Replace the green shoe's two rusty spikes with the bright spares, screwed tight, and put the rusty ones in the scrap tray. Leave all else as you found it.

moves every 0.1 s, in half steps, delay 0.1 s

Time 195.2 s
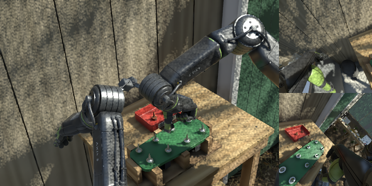C536 R516680455500600499565500576019t517523606i517571608m506543574r490540566l479539559e562619472 L456665423500600499584500446096t515512623i521394624m504394625r487393622l472396602e481662347

done
